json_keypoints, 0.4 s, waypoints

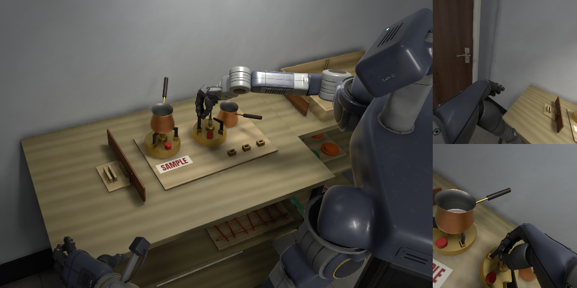R 552 -386 119, 12 10 -99, 79 -62 3, 0, tips 16 40 124, 23 55 125, 7 54 125, -10 42 56, -22 42 51. L 521 311 269, 31 -72 -62, -95 -24 -20, 96, tips 15 12 123, 21 -106 124, 4 -106 125, -13 -107 122, -28 -104 102. Base. Camera 160 736 1052, 21 -72 -67, -93 -35 8
{"right": {"points": [538.0, -398.4, 237.7, 544.2, -379.9, 118.8, 559.9, -392.2, 119.4], "thumb": [15.6, 39.8, 124.0], "index": [23.4, 54.5, 125.5], "middle": [6.7, 53.7, 124.9], "ring": [-10.1, 42.1, 56.2], "little": [-22.0, 42.1, 51.0]}, "left": {"points": [483.5, 396.7, 343.3, 465.8, 296.9, 256.8, 576.0, 324.4, 280.4], "thumb": [15.0, 12.0, 123.1], "index": [21.1, -105.6, 124.2], "middle": [4.0, -106.2, 125.3], "ring": [-12.6, -106.9, 121.5], "little": [-28.1, -104.4, 102.2]}, "base": [0.0, 0.0, 0.000]}

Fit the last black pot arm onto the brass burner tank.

{"right": {"points": [538.4, -398.5, 228.5, 544.5, -379.5, 109.7, 560.1, -392.0, 110.2], "thumb": [17.6, 53.8, 119.0], "index": [22.4, 48.5, 123.5], "middle": [5.7, 48.7, 122.9], "ring": [-10.1, 43.1, 55.2], "little": [-21.7, 42.1, 50.8]}, "left": {"points": [483.3, 396.7, 343.2, 465.7, 296.7, 256.7, 575.9, 324.2, 280.4]}, "base": [0.1, -0.3, 0.001]}
